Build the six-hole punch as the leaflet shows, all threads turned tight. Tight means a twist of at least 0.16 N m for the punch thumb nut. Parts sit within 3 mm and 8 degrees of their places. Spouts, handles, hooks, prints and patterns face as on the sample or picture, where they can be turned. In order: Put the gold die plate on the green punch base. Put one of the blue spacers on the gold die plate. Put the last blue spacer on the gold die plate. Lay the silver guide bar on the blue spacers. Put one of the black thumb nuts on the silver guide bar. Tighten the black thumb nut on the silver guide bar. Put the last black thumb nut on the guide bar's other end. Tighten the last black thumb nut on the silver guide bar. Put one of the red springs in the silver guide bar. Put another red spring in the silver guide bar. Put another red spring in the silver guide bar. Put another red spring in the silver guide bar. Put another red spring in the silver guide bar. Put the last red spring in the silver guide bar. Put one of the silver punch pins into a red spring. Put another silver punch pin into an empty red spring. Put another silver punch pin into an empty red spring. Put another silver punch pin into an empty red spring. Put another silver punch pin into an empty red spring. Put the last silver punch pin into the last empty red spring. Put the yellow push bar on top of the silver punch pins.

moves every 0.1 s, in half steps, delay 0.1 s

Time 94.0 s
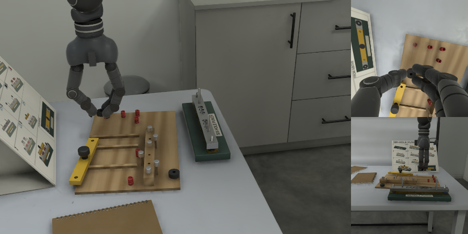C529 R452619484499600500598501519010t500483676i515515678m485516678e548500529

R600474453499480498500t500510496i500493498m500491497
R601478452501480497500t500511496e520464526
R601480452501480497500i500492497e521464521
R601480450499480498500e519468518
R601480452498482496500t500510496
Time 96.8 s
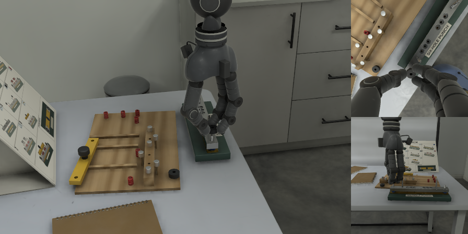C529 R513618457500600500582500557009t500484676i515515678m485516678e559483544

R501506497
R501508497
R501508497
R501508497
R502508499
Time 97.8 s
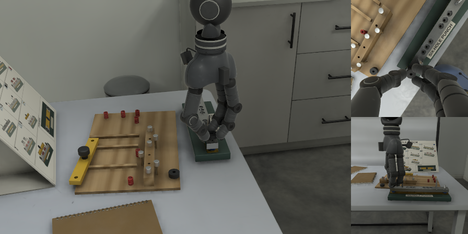C529 R513621457500600500582501557009t500484676i515514678m485516678e558486544

R501500502500600500500
R502500504500602500500
R502500504502602499500e493534514
R503500503502604499500
R503500501502602499500i500494498m500490496
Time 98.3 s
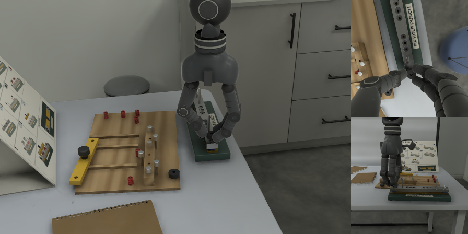C529 R513622457500600500597500476009t500484676i515514678m485516678e557494549

R503500503502594499500
R503500501502560499500
hold
R502498499501504502500
hold
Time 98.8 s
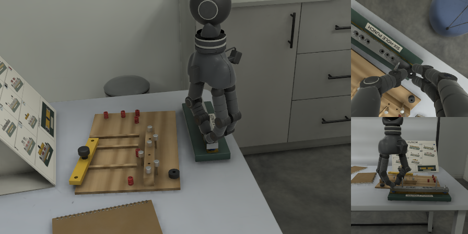C529 R514622458500600500563500422009t500484676i515515678m485516678e555500551

hold
R502500499502498499500t500507497i500495498m500492497
R502500499502496499500t500503499i500498499m500497499e498498496
R502498499500496500500t500499500i500501500m500501500e501494497
R502498499500496500500t500498500i500502500m500502500
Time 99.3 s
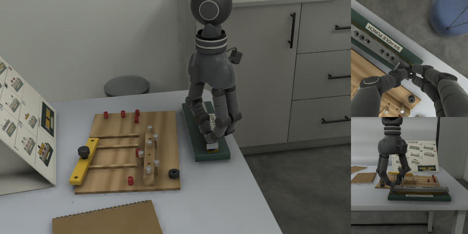C529 R514622458500600501564501423010t500484676i515515678m485517678e555500551

R502500499500494500500t500496500i500503500m500503500
R502500499500488500500t500496500i500504500m500504500
R501498497500456500500
R500496496500420500500t500498500m500503500
R500496496500402500500e504470485
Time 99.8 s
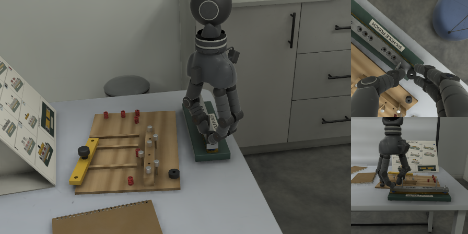C529 R514622458500600500575500434019t500479676i515520678m485521678e556498551

R501496497500400500500t500499500i500501500m500500499
R503494497500400500500t500499500m500499500
R503496497498400501500t500499500i500501500e507470486
R501496497498400501500
R500494496500406500500t500499500
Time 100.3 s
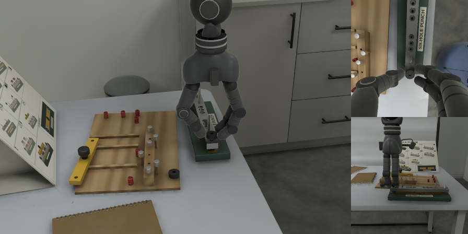C529 R514621457500600500598500518021t500478676i515521678m485522678e557489546

R499490492500440500500
R500486489
hold
hold
hold
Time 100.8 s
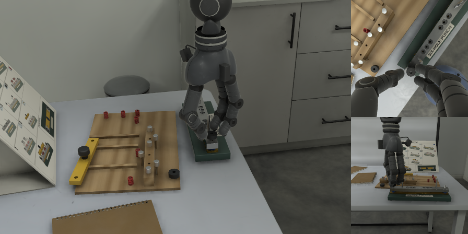C529 R513620456500600500580500559022t500477676i515521678m485522678e558484544

R501496497t500504500i500495500m500495500
R501496497500502500500
R501496497t500504500i500495500m500495500
R501496497t500504500i500495500m500495500
R501498497t500501500i500499500m500499500
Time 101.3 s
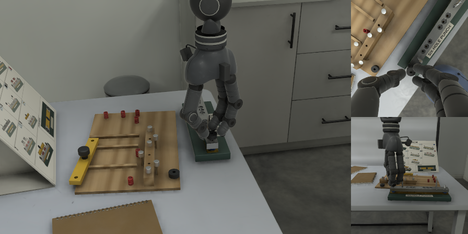C529 R513619456500600500581500558013t500481676i515517678m485517678e558484544

R502500499t500506498i500495498m500494498
R502506499t500502501i500499500m500499500
R500506500500508500500t500506498i500495498m500494498
R499504498500542500500t500510496i500491497m500491497e494518507
R500504500501578502500t500506497i500494498m500494498
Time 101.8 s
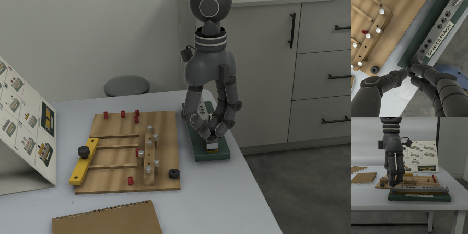C529 R513620456500600500584500554004t500486676i515513677m485513677e558485544

R499502503503596501500
R499504503502600499500e491536515
R499504503500602500500i500494498m500495498
R501504502500602500500
R502502504500602500500i500495499
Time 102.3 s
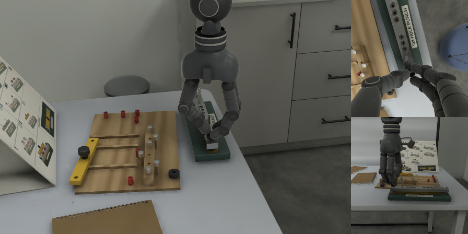C529 R513620457500600500595500470000t500490674i515512677m485512677e557492548

R502502504500596500500e495532513
R503494501502560499500t500501500m500496499
R502484499503516501500
R499484498501464502500i500497499m500497499
R499488498500422500500t500494503i500503500m500503500
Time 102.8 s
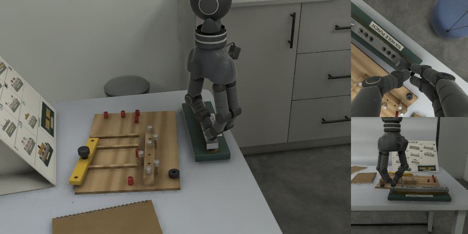C529 R513619457500600500570500428000t500491673i515512678m485511677e556497551

R500494496500404500500m500504501e505472487
R502498495500420500500i500504501
R501500497500458500500
hold
hold
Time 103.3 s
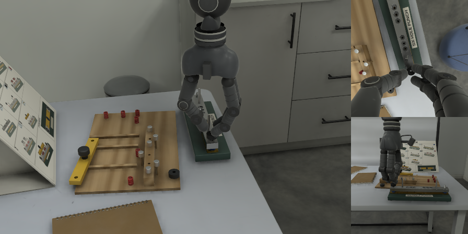C529 R513618457500600500598500481006t500485676i515514678m485514678e557491548

R501508497500492500500
R503516497500490500500
R504512498500528500500
R503502501501574502500
R503502501500596500500e494534516
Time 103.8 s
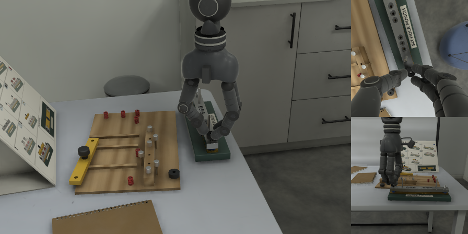C529 R513620457500600500595500469007t500485676i515514678m485514678e557493549

R503500501500594500500
R502492499502562499500m500499500
R501484497500518500500t500500501
R501484497500464500500
R501492497500422500500e505472487
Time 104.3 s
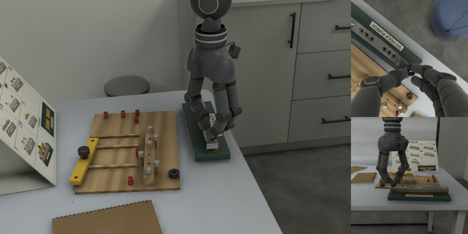C529 R513618457500600500570500428007t500484677i515514678m485514678e556498551

R500496496500404500500
R499496494500400500500t500500499
R499498494501400502500
R502498495501400502500e505470482
R504498494500400500500
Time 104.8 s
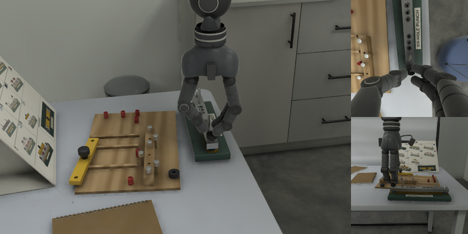C529 R513618457500600500600500508007t500484676i515514678m485514678e557490547

R502498495500406500500e506472484
R501508497500440500500
R501516497500484500500
R500512500500538500500
R498504501500580500500e494532520
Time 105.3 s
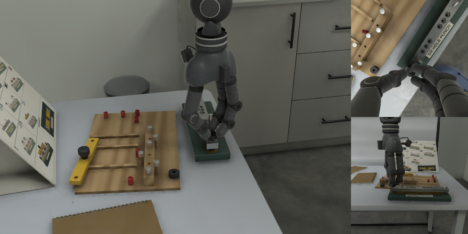C529 R513620456500600501584500555007t500484676i515514678m485514678e558485543

R501502502500598500500
R501500502500602500500t500500501
R501502502500602500500e493540523
R502502504500602500500t500501501
R503500503502604499500t500501500
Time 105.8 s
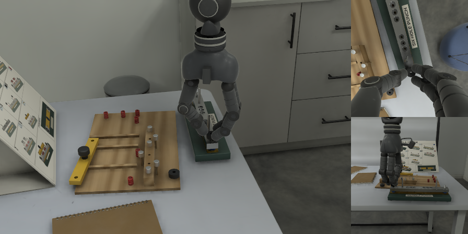C529 R513620457500600500596500470008t500484677i515514678m485515678e557494549

R504500500502596499500e494530511
R503492501500560500500m500498500e501500502
R504484498500518500500e506478495
R501484497500464500500i500500501m500497499e506470489
R500490496500422500500m500499499e504472485
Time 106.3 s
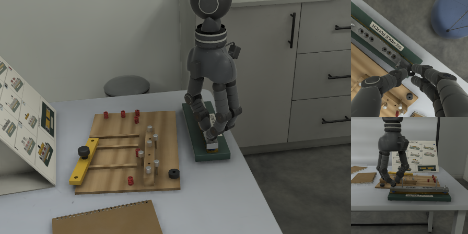C529 R514619457500600500570500428007t500485677i515514678m485514678e557496551

R500496496501404502500i500499500e503472483
R499498494501400502500i500500499m500501500
R500498496500400500500
R502498495500400500500e505472482
R502498495500400500500
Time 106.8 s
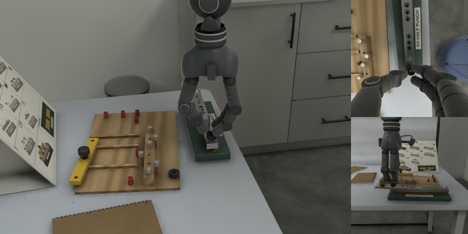C529 R513618457500600500600500509006t500485677i515514678m485514678e558488546

R502498495500408500500e506472480
R501508497500442500500
R503516497498484501500
R500512500500538500500
R501504502500578500500
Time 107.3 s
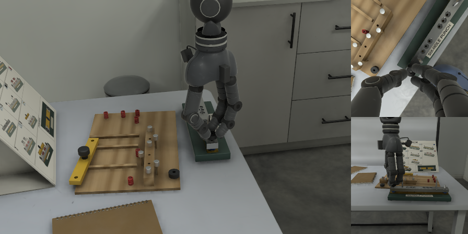C529 R513620456500600500584500554006t500485677i515514677m485514678e559483542

R501504502500598500500t500499500i500500501e491540524
R501504502500602500500
R501504502502596499500
R503502501502592499500e495520509
R503504501500594500500e499512507
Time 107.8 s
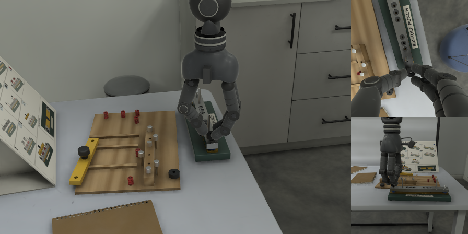C529 R513620457500600500596500473007t500484677i515513677m485514678e557491547

R503502501500598500500t500501500
R503502501500572500500i500502502
R502502499500534500500
R501502497
Ri500503501m500498500
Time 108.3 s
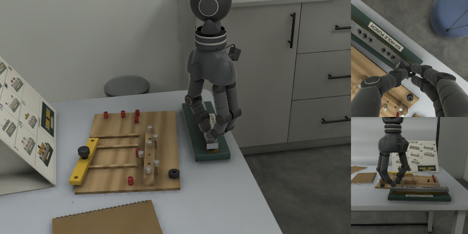C529 R514620458500600500566500425007t500484677i515513678m485515678e557494550

hold
Rt500501499
R501496497m500498500
R501486497501500502500i500503502
R501484497501472502500e504482494
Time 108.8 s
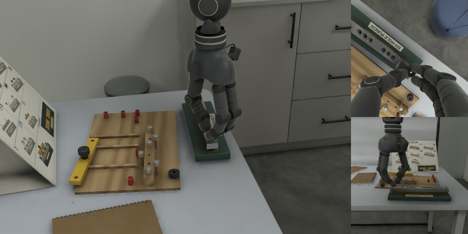C529 R513620458500600500566500425007t500485676i515514678m485514679e557494550

R500490496500432500500i500500499e505472487
R499494494500406500500t500499501i500498499m500500499e505470482
R500498496500400500500m500501500
R500498496500400500500m500501500
R502498495500402500500e504470480
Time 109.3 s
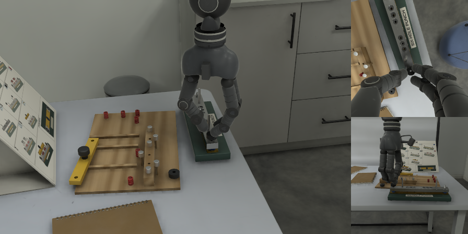C529 R513618457500600500599500485007t500484677i515514678m485513678e558487546

R502498495498400501500
R504498494498400501500e508468479
R503506497500430500500
R501512497501470502500
R500514500500522500500
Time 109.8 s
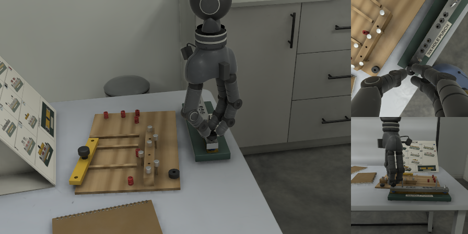C529 R513619456500600500582500558007t500484677i515514678m485514678e560479541

R500506500500568500500
R501502502500596500500
R501502502500602500500i500501500e490538522
R501502502500602500500t500501499
R503502501502602499500
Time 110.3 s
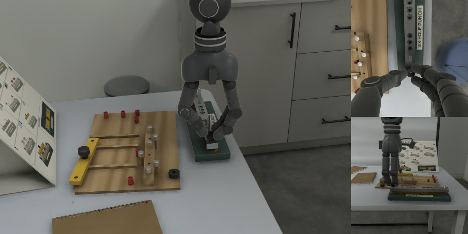C529 R513620457500600500600500494008t500484677i515514678m485515678e558486545

R503502501502604499500e492538517
R503500501500602500500
R503492501500574500500t500502500
R502484499m500498500
R501484497503480501500m500498499
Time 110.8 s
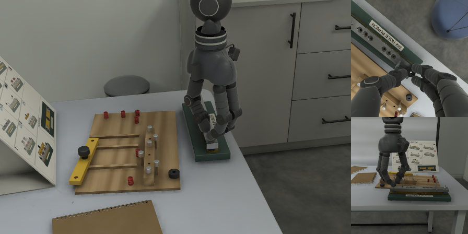C529 R513620458500600499567500426007t500485676i515514678m485515679e557494550

R500490496501432502500t500499500e504474485
R499496494500406500500t500499500e505468482
R500496496500400500500m500501500
R500498496500400500500
R502498495500400500500e506470480
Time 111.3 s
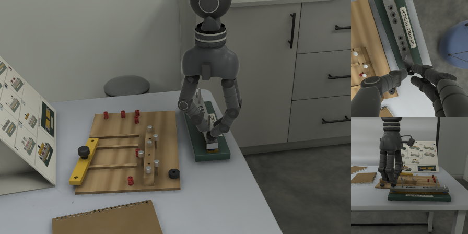C529 R513618457500600500599500484007t500484676i515514678m485514678e558488546

R502498495500400500500
R502496495500402500500
R502504495500430500500e502482486
R501514497
R502516499500522500500
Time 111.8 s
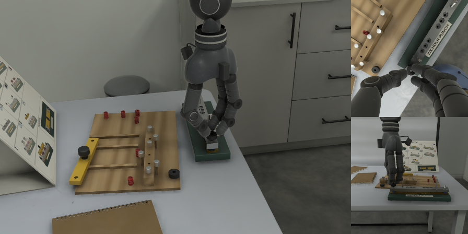C529 R513619456500600500582500558007t500484676i515514678m485514678e560480541

R501508502500568500500
R501502502500594500500e492538526
R501502502500602500500
R501502502500604500500
R501502502500602500500e492540521
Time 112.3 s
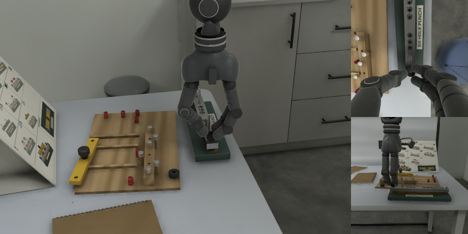C529 R513620457500600500600500494007t500484676i515514677m485514678e558486545

R503502501500602500500t500501500i500501501
R503502501502600499500
R503494501502574499500
R504486500e502500504
R503484497500480500500i500500501e505482496
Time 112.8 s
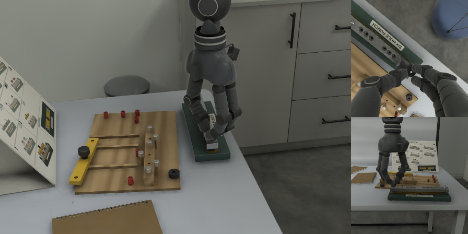C529 R513620458500600500567500426007t500485676i515514678m485514678e557495550

R500490496500432500500e504476489
R498496495501408502500i500499500e504472485
R500498496500402500500
R502496495500400500500
R502498495498400501500e507468481
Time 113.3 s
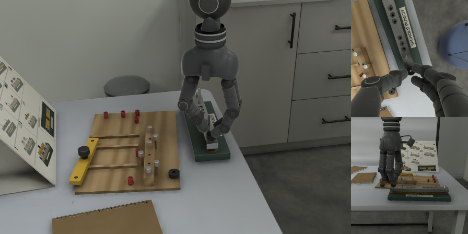C529 R513618457500600500599500484007t500485676i515514679m485514678e558488546

R502498495498400501500
R502496495500402500500
R503506497500428500500
R501514497
R500514500500522500500
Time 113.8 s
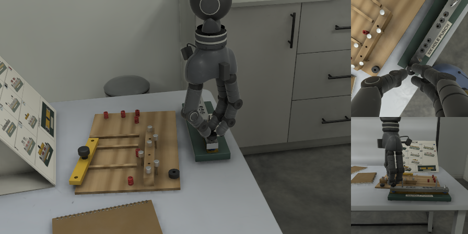C529 R513619456500600500582500558007t500485676i515514679m485514678e559480541

R498506501500568500500e491530515
R498506501500594500500t500499500i500501500
R501504502500604500500
R503502501500604500500i500502501m500499500e493538523
R503502501500602500500
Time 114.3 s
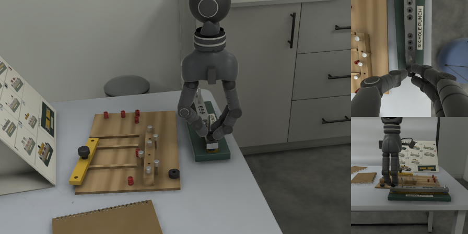C529 R513620457500600500600500494007t500484676i515513677m485515678e558487545

R503500501502602499500i500503501
R503502501502600499500
R502502499500574500500t500501500i500502501m500498500
R502500499501534502500
hold
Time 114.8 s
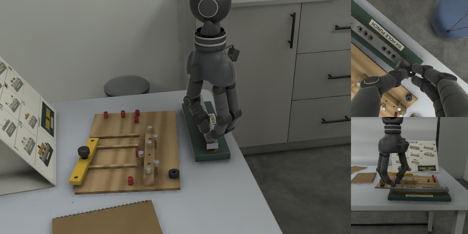C529 R513621457500600499567500426008t500484676i515515678m485515678e557496550

hold
R502492499
R502482499500494500500t500501500m500497499e504488500
R501484497500460500500e505476491
R500492496500424500500i500499500m500500499e504472485
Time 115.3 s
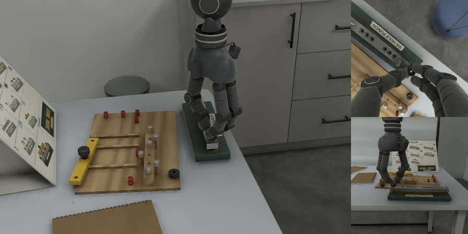C529 R513619458499600500570500429007t500485677i515515679m485513678e557494550

R499498494500404500500m500501500e503474481
R500498496500402500500
R502498495500400500500
R502498495500400500500e506470480
R502498495500400500500
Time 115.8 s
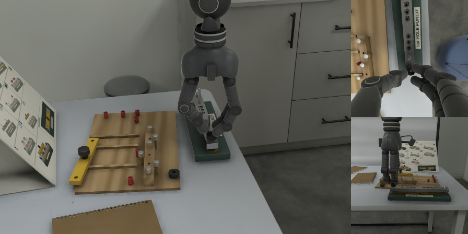C529 R513619457500600500600500508006t500485677i515514679m485513678e558486546

R502498495500406500500
R503508497498440501500e501488488
R502516499498486501500e497506497
R500512500500538500500
R500504500500578500500
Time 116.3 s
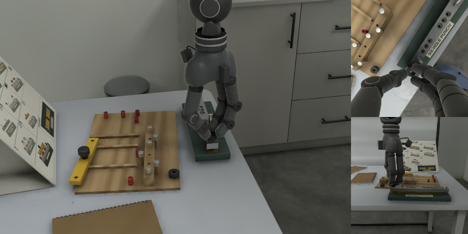C529 R513620456500600500584500554006t500485677i515514678m485513678e559481541

R501504502500598500500
R501504502502602499500t500499500e490540522
R501502502502602499500m500501501
R503504501502602499500
R503502503500602500500e494538520
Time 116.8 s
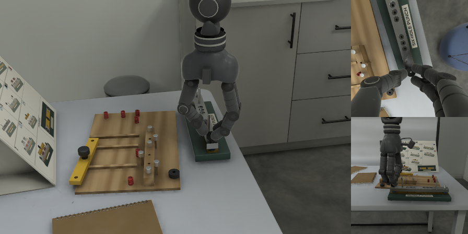C529 R513620457500600500596500471007t500484677i515514678m485514678e557489546

R503500503500596500500i500501500
R503492501500562500500t500501500
R501484497502518499500
R500486496503464501500m500499499
R502494495501424502500e504474485
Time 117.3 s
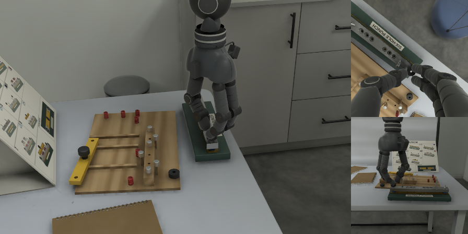C529 R513619457500600500570500429007t500485677i515514678m485515679e557494550

R502498495500404500500
R500496496500400500500
R500498496500400500500e505470482
R500498496500400500500
R502496495500400500500
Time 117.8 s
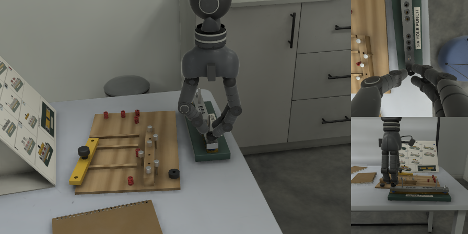C529 R513619457500600500600500508007t500485677i515514678m485514678e558486545

R502498495498408501500e505476482
R503508497498442501500
R502516499500484500500
R500512500500536500500
R498504501500578500500e490534518
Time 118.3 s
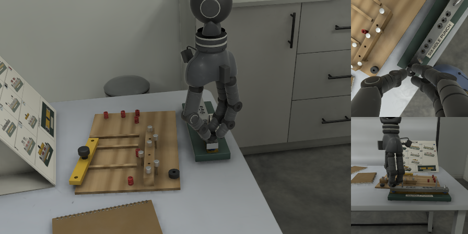C529 R513620456500600500584500554007t500485677i515514678m485514678e559482542

R501502502500598500500
R501502502500602500500i500500501m500499500
R501502502500602500500e492538517
R503502501502604499500
R503500501502602499500
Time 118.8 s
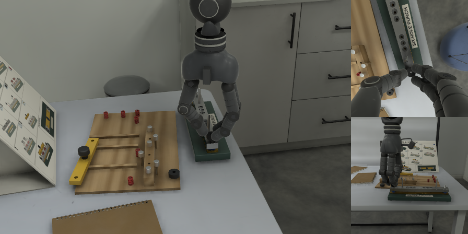C529 R513621457500600500596500471007t500484677i515514678m485515678e557490547

R503500501500596500500m500498500
R503492501500562500500i500501501
R502484499500518500500e503496501
R501484497500464500500i500501500e505478491
R502492495500424500500e504474485
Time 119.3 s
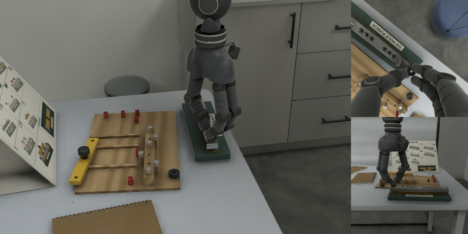C529 R513619458500600500570500428007t500484677i515514679m485514678e557495550

R499496494501404502500m500501500e503474483
R500498496501400502500
R500498496500400500500e505470482
R500498496500400500500
R502498495500400500500
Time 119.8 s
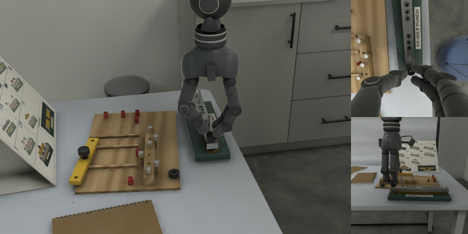C529 R513618457500600500600500508007t500484677i515514678m485514678e558487546

R504500494500406500500e505474482
R503506497500442500500
R502514499500484500500
R500512500500538500500i500499500
R498504501500578500500
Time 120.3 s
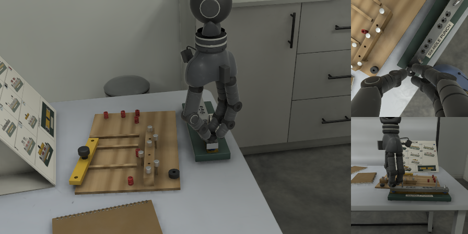C529 R513620456500600500584500554007t500485677i515514678m485514678e559482541

R501504502500598500500e491538524
R501502502500602500500
R501502502500602500500m500499499
R501504502500602500500e493540519
R503504503502602499500
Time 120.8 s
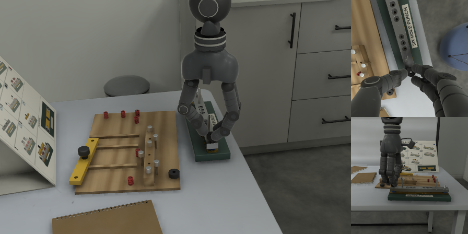C529 R513620457500600499596500471007t500485677i515514678m485514678e557490547

R503502503502596499500
R503502501500562500500m500499500
R502502499500524500500
hold
hold
